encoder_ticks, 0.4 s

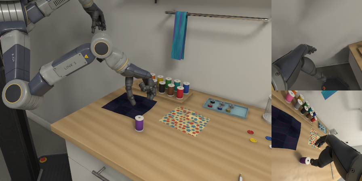R joints 69 44 -54 95 43 -76 -31, 526 -400 1009, 15 -26 -95, 92 39 4, 55, tips 15 12 124, 24 82 125, 6 81 125, -10 40 66, -21 39 59. L joints -90 84 61 109 -114 -91 40, 383 92 1171, 4 -6 -100, -46 -88 4, 96, tips 15 12 123, 21 -106 124, 4 -106 125, -13 -107 122, -28 -104 102. Torso joints 658. Camera 401 -1060 1364, 14 89 -43, 99 -15 0
2834,2548,1430,3131,2539,1186,1693,55,15,12,124,24,82,125,6,81,125,-10,40,66,-21,39,59,1029,2998,2743,3283,749,1014,2500,96,15,12,123,21,-106,124,4,-106,125,-13,-107,122,-28,-104,102,658

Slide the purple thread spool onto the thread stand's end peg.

2889,2508,1411,3104,2524,1233,1645,55,15,12,124,24,82,125,6,81,125,-10,40,65,-21,39,60,1030,2998,2744,3283,750,1015,2499,96,15,12,123,21,-106,124,4,-106,125,-13,-107,122,-28,-104,102,658
